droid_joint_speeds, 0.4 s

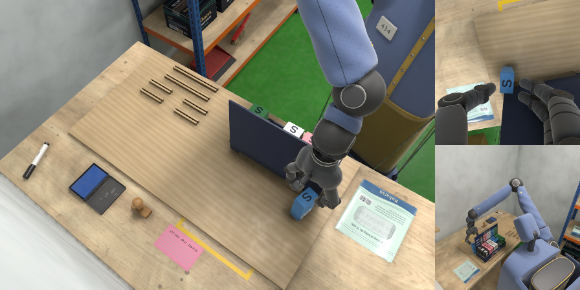R joints 134 1 -122 107 -48 33 -75, 641 154 1063, 1 0 -100, 2 -100 0, 46, tips 0 -35 176, 15 33 178, -15 33 178. Torso joints 647. Base. Camera 1016 327 1916, -28 -43 -86, -80 60 -5

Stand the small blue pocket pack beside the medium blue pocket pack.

[-0.10, -0.04, -0.07, 0.01, 0.08, -0.12, 0.01, 0.76, 0.000, 0.013, 0.000, 0.000, -0.012, 0.000, 0.000, -0.008, -0.001, 0.003, 0.000, 0.000, 0.000]
